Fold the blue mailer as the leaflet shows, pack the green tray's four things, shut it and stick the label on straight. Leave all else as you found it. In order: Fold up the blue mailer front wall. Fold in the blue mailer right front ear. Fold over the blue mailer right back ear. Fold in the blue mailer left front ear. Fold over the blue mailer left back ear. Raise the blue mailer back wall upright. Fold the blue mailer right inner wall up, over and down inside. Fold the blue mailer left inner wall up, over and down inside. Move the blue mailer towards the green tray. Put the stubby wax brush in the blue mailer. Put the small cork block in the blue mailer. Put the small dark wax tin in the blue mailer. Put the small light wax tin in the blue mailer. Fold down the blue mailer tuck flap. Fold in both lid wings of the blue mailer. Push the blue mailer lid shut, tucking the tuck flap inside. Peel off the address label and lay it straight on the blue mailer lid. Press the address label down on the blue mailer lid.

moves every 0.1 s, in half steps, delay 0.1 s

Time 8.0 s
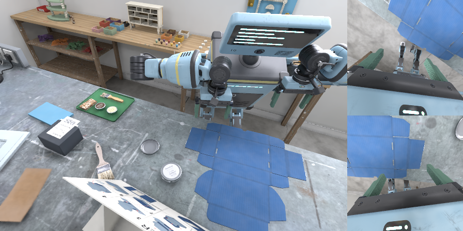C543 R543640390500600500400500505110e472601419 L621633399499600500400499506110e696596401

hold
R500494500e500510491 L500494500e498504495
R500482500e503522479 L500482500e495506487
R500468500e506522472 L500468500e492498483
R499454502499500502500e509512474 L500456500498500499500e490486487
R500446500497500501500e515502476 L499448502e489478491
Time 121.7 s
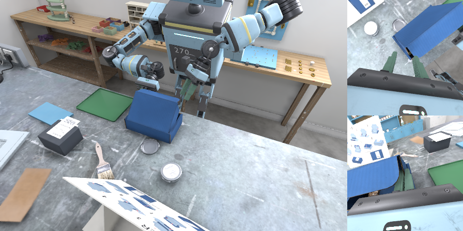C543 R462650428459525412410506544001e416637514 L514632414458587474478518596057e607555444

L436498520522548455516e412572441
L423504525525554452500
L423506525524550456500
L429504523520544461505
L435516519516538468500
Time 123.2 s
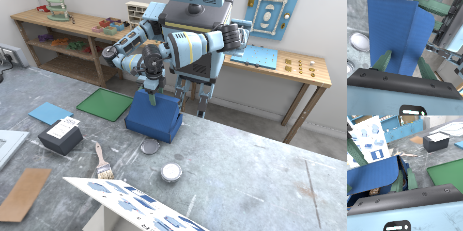C543 R463649432459525412410506543013e416638515 L485643422505599511538488592072e556578439

R447478546527484508506e439440563 L500502500497500501495
R442478527543476510500 L500512500482498505500
R459482513557470514506 L500522500466498513488
R471480507562466514500 L502526501452500520500
R472478509562464514505 L503530499444500523492
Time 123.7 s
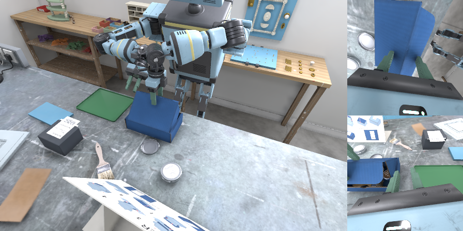C543 R452644441472552419404484522029e403623527 L485645422498600494537507593059e560575439

R470478513562464514500 L500532500439500523500e502438534
R468478514563464515506 L499532502442500522494
R466478513563466515500 L500528504460500517500e482474525
R470478513558466512500 L502526505483500510500e493510497
R483486508536478507500 L502524505510500498496
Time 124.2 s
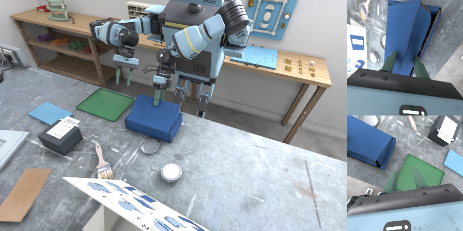C543 R442637444484588456409470473040e402603527 L486653424480584450532554578046e560563445

R494498504514492504500 L505524509530500487514
L511520525544500480500
L516526538554500478500
L513526530555500479500
R501500498 L508526517553500480500
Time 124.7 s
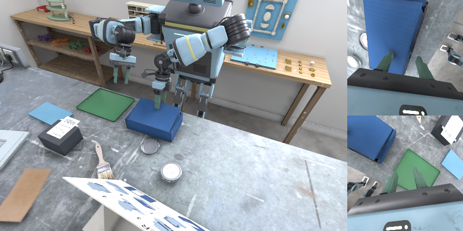C543 R441637445484590461410470468040e402602525 L488659429492598480537522590061e563571440

L503522508534500487500
R500500500 L500516504516500494500
L499508502
hold
L499502502
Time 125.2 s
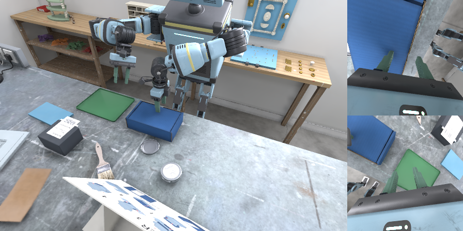C543 R442637444484590460410470468040e402602525 L489662430500600499537501593060e561581436

hold
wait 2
R469496482495486522500 L500474500e504480506
R438490466490472543503 L503448499502500501495
R428486460487466553500e494488515 L511442485500496500500
R428488460486466555500e492494518 L523454468501492498492
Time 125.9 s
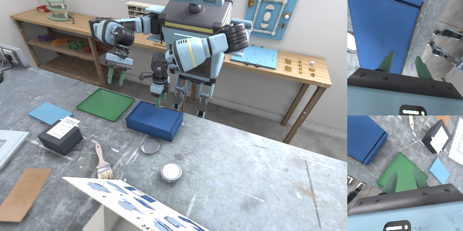C543 R432635439469582451427447457043e402601527 L490654429500600499537501593055e563576437

R429494458485466554500e489502524 L533464449502488501500
R430504456485466553503e489512526 L540472439502486501494
R432514457486466555500e488518527 L545476432500486500500
R433522459485466554500e491524526 L543474434500486500493
R434532457485466553500 L544476434500486500500
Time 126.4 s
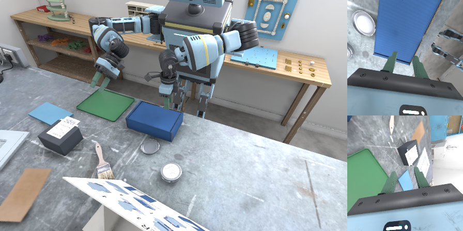C543 R413637427454553429478416451046e399604533 L500646413500600500525500597036e573575434

R434538457485466553504 L544476436500484500493
R437544459485468553500 L544478436501484498500
R446540465486470546500 L537478442500486500500e516496498
R466528478491480531500 L523488462500492500500e509498500
R486512492496490514500 L512494483
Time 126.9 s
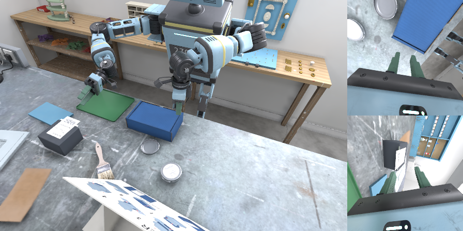C543 R399646417458526413526412461050e398612537 L510641398499600500513500599029e578575433

R498504499 L503500497
hold
hold
hold
hold
R493516486484504486492
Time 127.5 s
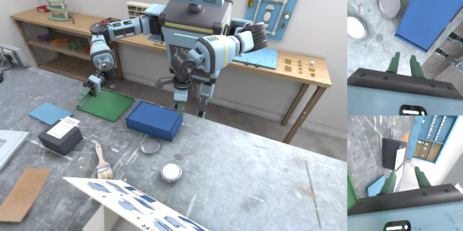C543 R398646417459524412529412463050e398613537 L511641397500600500513500599029e579575433

R487532475469506471485
R485544469463506464500
R483536469463506466494e520560478
R486530468470506474500
R484522467479504482497
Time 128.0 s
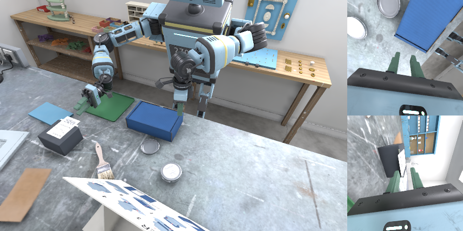C543 R395655410459510409503401487029e401626534 L511641398500600500513500599029e579575433

R483516464491502491500
R482508466497502497474
R490502478
R497500492
hold
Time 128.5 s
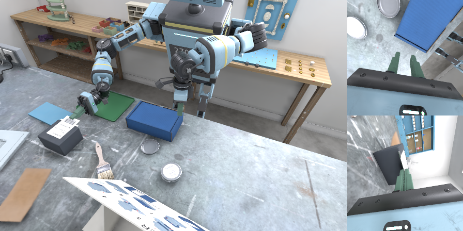C543 R392658403458507409497400494000e406632526 L511641398500600500513500599029e579575433

hold
hold
hold
R505496513
R512488527
R518472539
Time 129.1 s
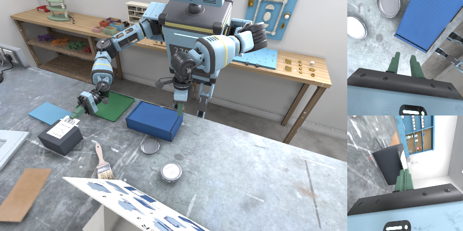C543 R392657404458507409497400494000e405631529 L511641397500600500513500599029e579575433

R518454539
R517444536e478462534
R518438534
R520422533
R528416530
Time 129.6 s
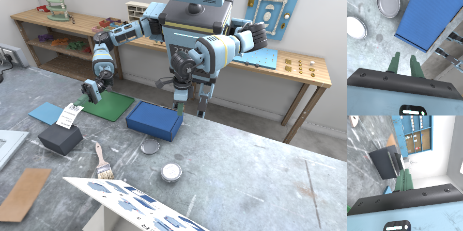C543 R396645413458507409497400494000e400624537 L511640397500600500513500599029e579575433

R555432520508498497500
R585464511517498492500e499464482
R612488504522498490500e508470458
R625500499525498489500e516480439
R632508497526498490500e526484426
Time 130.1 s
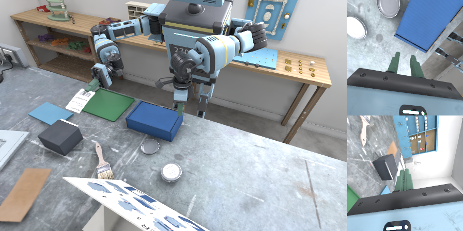C543 R418631419460520411492402481000e400614532 L511641398500600500513500599029e579575433

R632508499526498490500e535484417
R630504498525498489500e542482414
R631510501525498489500e550486411
R629502500525498489500
R629506500525498489500
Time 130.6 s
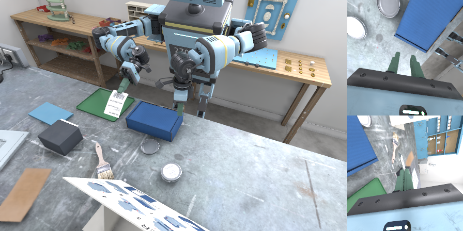C543 R453633419465544417483410459000e412610509 L511641397500600500513500599029e579575433

R629504500525500489500
R616506501522500490500
R576502501514498493500e553490455
R530500500506498496500
R504500500
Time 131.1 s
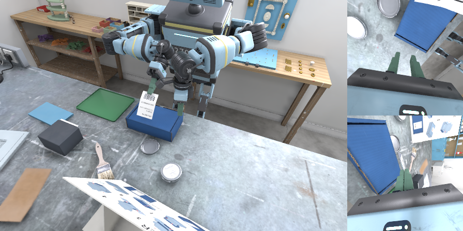C543 R480634419470561427477421443000e427608494 L511641397500600500513500599029e579575433

hold
R500500500500500500500
hold
R500502500
R500518500
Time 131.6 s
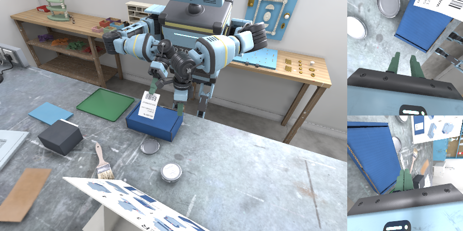C543 R481634420470562427477421443000e427608494 L511641397500600500513500599029e579575433

R502536501
R504540502
R504534502
R503532503
R503534508 L495502502
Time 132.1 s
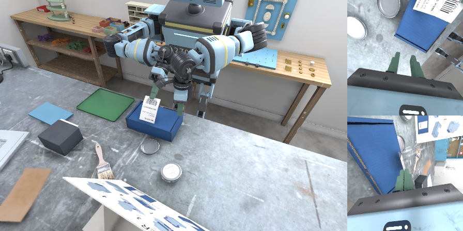C543 R481642420470561427477421443000e428613494 L511641397500600500513500599029e579575433

R503536512 L463514514500510500500
R504534515500502500500 L428526529500520500500
R505534518 L409534538500524500500e420526513
R507530518e502510501 L409534538500524500500e417526520
R508528517 L413536538500524500500
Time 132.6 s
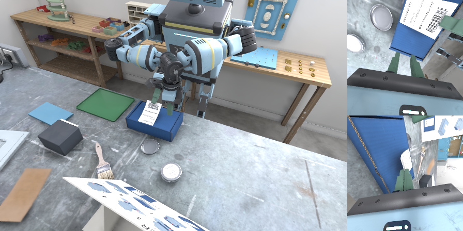C543 R482652424470562427476421443000e428618495 L496646404500600500526500596029e563580435

R507524510 L418536536500520500500
R504524506 L430548530500512500500
R499512502 L441550524
R499506502 L466544513
L489534504
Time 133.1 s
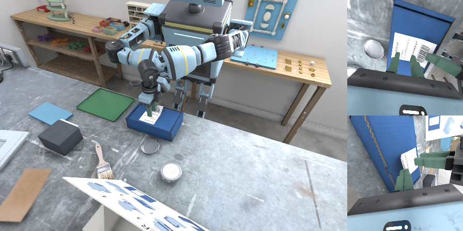C543 R483657426470561427476421443000e428620495 L477658412500600500538500592029e547592441

L501524498
L500520500e497504501
L500510500
L500510500
hold
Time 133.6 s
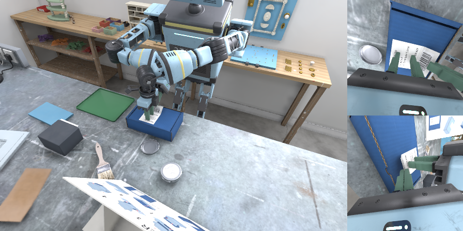C543 R483657426470561427476421443000e428621495 L476662412500600500538500593028e547592441

hold
R500500500500500500512
hold
hold
hold
R505490509
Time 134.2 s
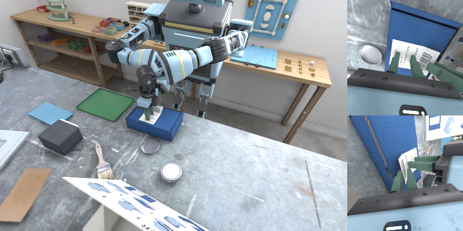C543 R483657426470561427476421444012e428621495 L476662412500600499538501593028e547592441

R511472525
R501460542502500501509
R478458554
R456458564500500500518 L501500503
R446458568e440474552 L503480508
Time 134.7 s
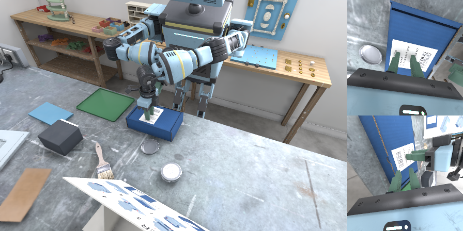C543 R480647438470562427477421443031e422617500 L476662412500600500538501593029e547592441

R441458570500500500509e438470560 L507468518
R440456572e440472567 L513470530
R454468559e456482555 L518490539
R477484527e479490528 L516502538
L514514528
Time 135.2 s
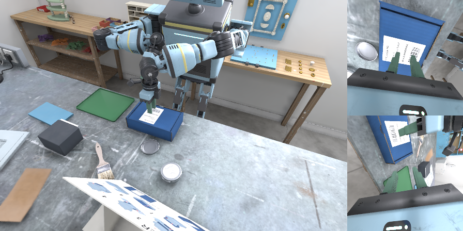C543 R467638453470561427477421443040e409611513 L480657420500600500538500593029e553585439

L508524512
L502526501500500500500
L498524499
L499514502
L500508500
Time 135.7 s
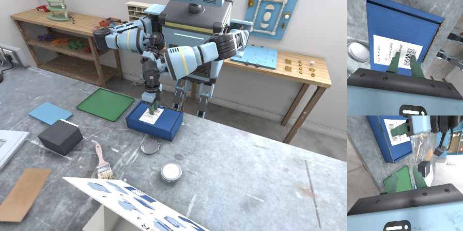C543 R467638453470561427477421443040e409611513 L480662421500600500538500593029e553587438

hold
hold
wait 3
R499500497
hold
hold
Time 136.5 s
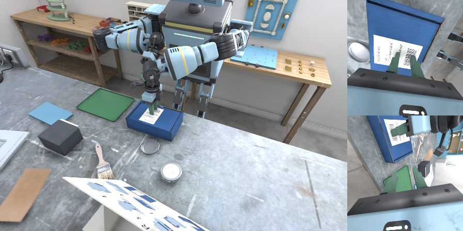C543 R467638453470561427477421443040e409611513 L480662421499600499538501593028e553587438

R498500499
hold
L502490501
L502458501e507474505
L515436496500498500506e518456504
L539440491500492500500
L565456483500486500513
